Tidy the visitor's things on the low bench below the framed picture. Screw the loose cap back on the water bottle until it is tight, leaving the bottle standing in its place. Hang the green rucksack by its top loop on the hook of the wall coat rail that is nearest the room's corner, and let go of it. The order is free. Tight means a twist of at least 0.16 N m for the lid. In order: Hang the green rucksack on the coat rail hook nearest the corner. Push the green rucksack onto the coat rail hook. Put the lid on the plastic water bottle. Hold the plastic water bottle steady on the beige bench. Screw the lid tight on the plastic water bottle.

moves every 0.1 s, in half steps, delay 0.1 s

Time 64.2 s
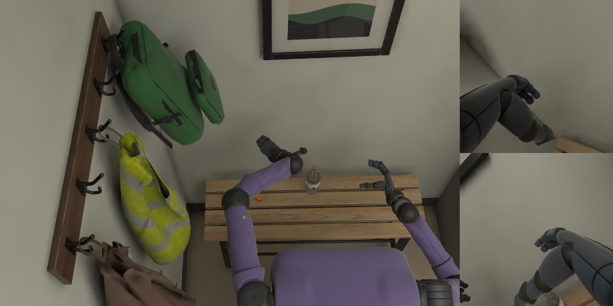C560 R602937468412519543544501590083t517489604i526592607m507592607e664949365 L511937500483592534568536436056t517496606i526424606m507424606e483881418

R499548497e496548503 L499548497e496548513
R498548499e496548503 L498550499e498548514
R498544499500500500500e497548505 L499544497e495546515
R499542497e497548505 L499542497e493546514
R499540497e498546504 L499540497e495546515
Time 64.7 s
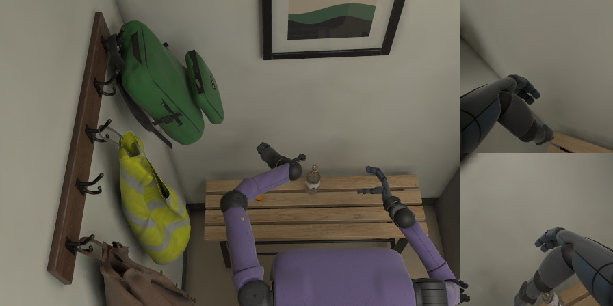C560 R602950469412519543544501590083t517489604i526592607m507592607e664962365 L511950500483593533568536436056t517496606i526424606m507424606e480893422

R499536497e499544506 L501536498e495542515
R499538497e499546506 L500536500e495542515
R501540498e499546506 L499542497e495546515
R500542500e497546505 L499542497e493546514
R498538499e497544505 L498538499e495544515
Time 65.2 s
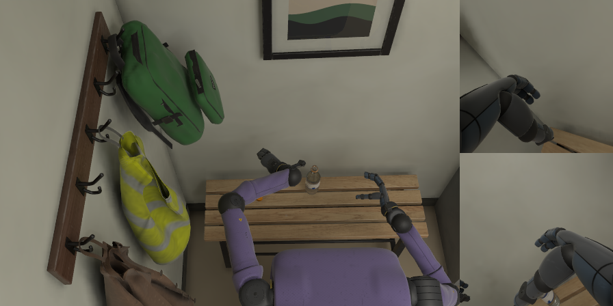C560 R602962469412519543544501590083t517489604i526592607m507592607e664975365 L511962500483593533568536436056t517496606i526424606m507424606e477904426

R499536497e499544506 L499538497e495544515
R499536497e499544506 L499536497e494542517
R499538497e499544506 L499538497e494544517
R499538497e499544506 L499538497e494546517
R499540497e499546506 L498538499e494546517
